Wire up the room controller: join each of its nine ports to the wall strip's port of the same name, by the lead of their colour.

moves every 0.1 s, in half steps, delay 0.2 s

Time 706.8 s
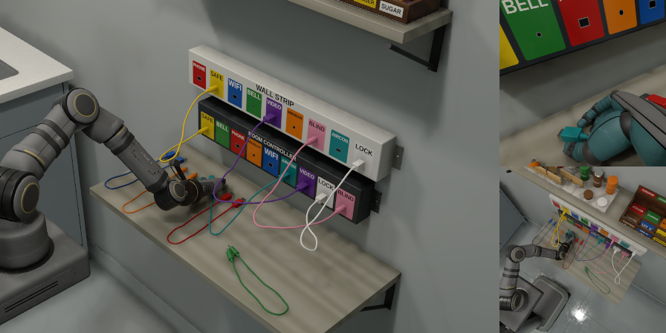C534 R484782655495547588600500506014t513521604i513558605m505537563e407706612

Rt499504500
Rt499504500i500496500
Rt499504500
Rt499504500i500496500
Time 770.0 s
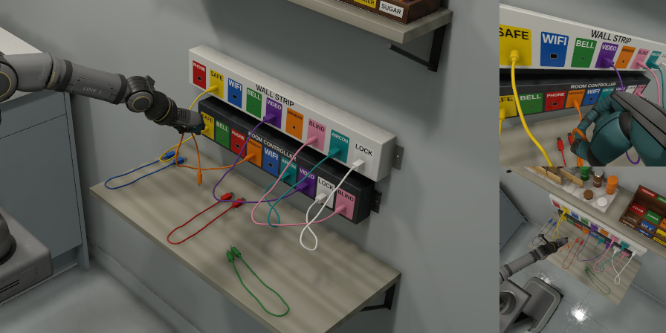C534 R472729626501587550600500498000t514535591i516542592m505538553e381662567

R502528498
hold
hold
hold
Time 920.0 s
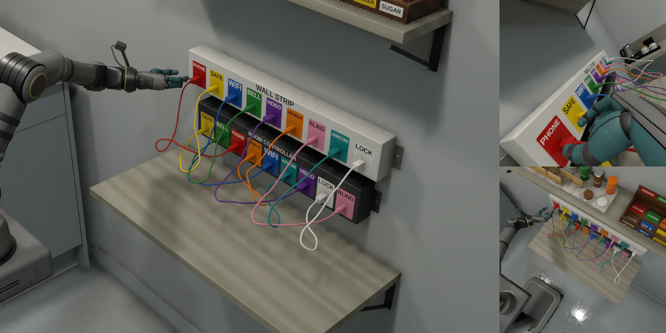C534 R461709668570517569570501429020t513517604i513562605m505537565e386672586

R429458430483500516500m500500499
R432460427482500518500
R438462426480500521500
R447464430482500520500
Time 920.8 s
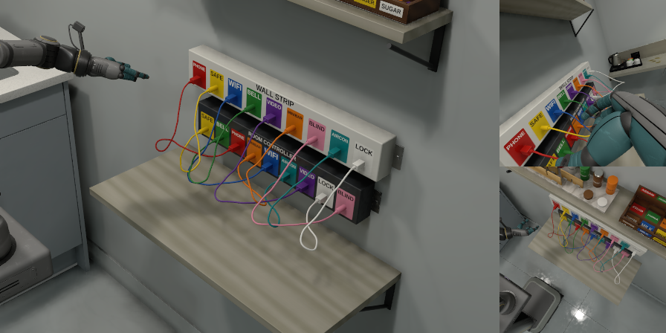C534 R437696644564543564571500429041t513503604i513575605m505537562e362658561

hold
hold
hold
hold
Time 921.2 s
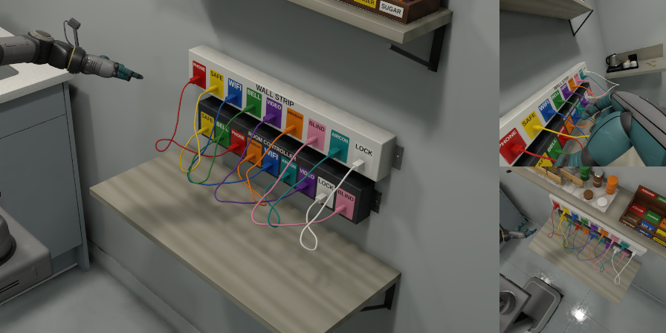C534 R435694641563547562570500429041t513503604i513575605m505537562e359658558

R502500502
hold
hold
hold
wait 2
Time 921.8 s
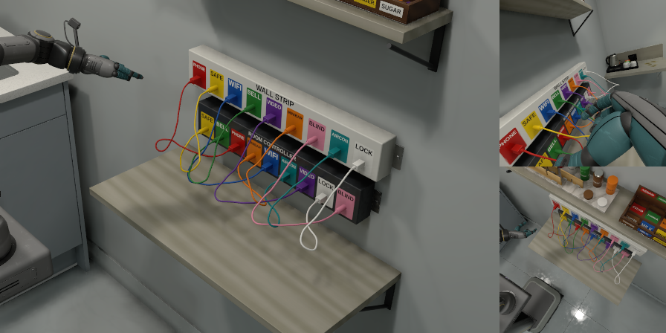C534 R435694641563547562570500429041t513503604i513575605m505537562e360658558

hold
hold
hold
hold
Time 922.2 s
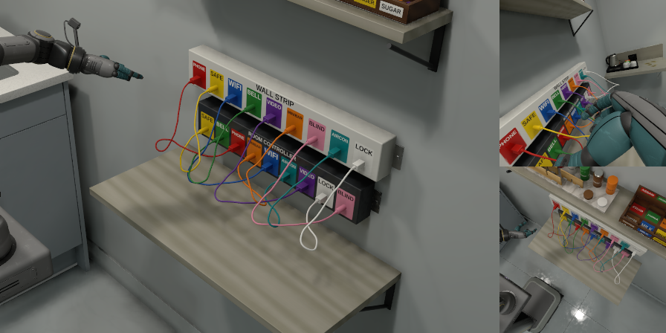C534 R435694641563547562570500429041t513503604i513575605m505537562e360658558

hold
hold
hold
hold
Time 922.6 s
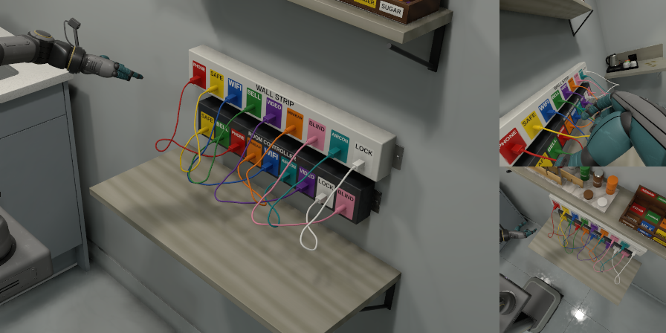C534 R435694641563547562570500429041t513503604i513575605m505537562e360658558

done
